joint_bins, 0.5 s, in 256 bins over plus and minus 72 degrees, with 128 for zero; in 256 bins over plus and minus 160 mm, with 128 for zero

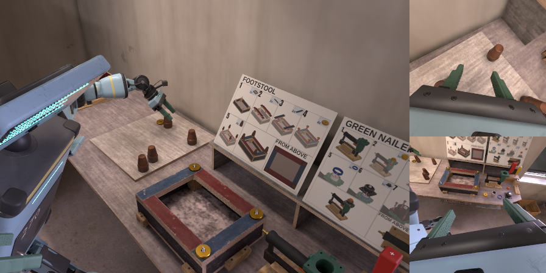R joints 58 78 40 134 -55 90 -3, 293 -304 464, 59 59 -56, 80 -53 28, 110. L joints 136 112 -109 78 -70 55 -43, 356 756 137, 65 -2 -76, -3 -100 0, 63. Torso joints 402. Base. Camera 637 -640 923, -7 84 -54, 100 8 -1

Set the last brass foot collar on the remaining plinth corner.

128 128 128 128 128 128 128 255 128 128 128 128 128 128 128 146 128 101 166 128
